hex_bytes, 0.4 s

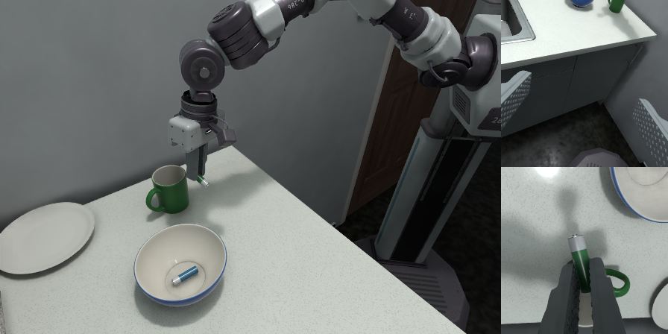R -109 411 488, -13 99 -11, -50 -16 -85, 12. L 644 249 418, -87 49 -2, -3 -1 100, 104. Camera 536, 0 62 79, 100 -1 0

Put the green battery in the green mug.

4F07DB81D85578A47BFFF8017FD803800800800000
